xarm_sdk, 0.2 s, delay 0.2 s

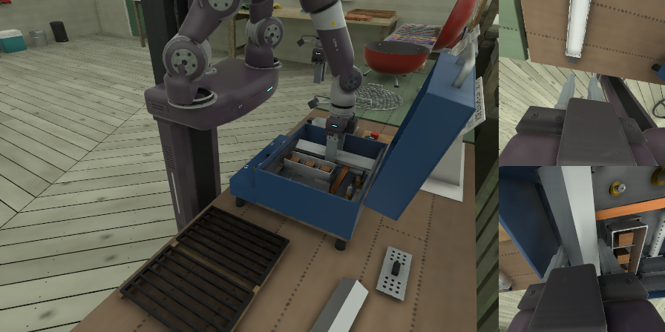R 401 25 133, 2 -1 -100, 0 -100 1, 58. L 201 397 218, 0 0 -100, 0 -100 0, 28. Base. Camera 582 -745 594, -44 70 -56, 85 53 0
right.set_servo_cartesian([400.6, 24.7, 132.8, 179.6, -0.9, -0.1])
right.set_gripper_position(520)
left.set_servo_cartesian([201.0, 397.4, 217.8, 179.8, -0.3, 0.1])
left.set_gripper_position(251)
base.move(0.0, 0.0, 0.0)

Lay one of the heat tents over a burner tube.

right.set_servo_cartesian([400.7, 25.0, 142.7, 179.5, -1.0, 0.0])
right.set_gripper_position(429)
left.set_servo_cartesian([201.2, 397.5, 217.9, 179.9, -0.3, 0.1])
base.move(0.1, 0.0, 0.0)
